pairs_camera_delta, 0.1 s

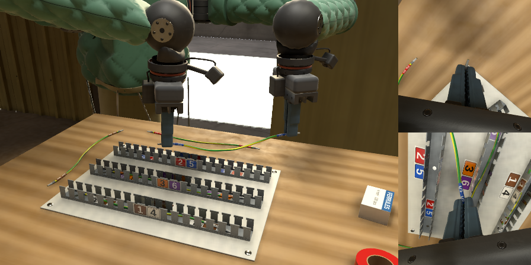R -61 13 690, -5 91 41, 14 41 -90, 3. L 188 -6 742, 4 92 38, 18 37 -91, 3. Camera 1177, 1 -92 -40

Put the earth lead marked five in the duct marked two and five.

R: position x=-31 y=-12 z=+28 rotation rx=+0.0 ry=+7.4 rz=+4.3 grip=-3 | L: position x=-24 y=+5 z=-13 rotation rx=+0.0 ry=+8.9 rz=+3.3 grip=-3
